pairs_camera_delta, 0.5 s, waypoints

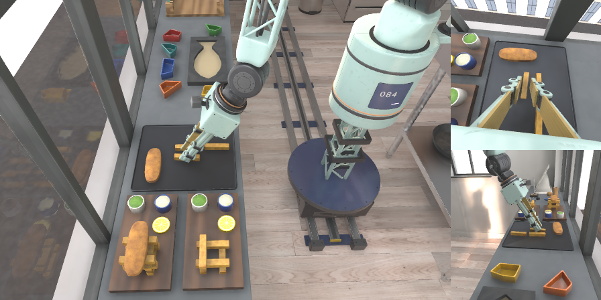R -115 3 979, -51 54 67, 4 -77 64, 26. Camera 793, 1 -64 -76

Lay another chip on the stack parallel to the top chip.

position x=-3 y=+5 z=+7 rotation rx=-0.1 ry=+0.0 rz=+0.1 grip=-12
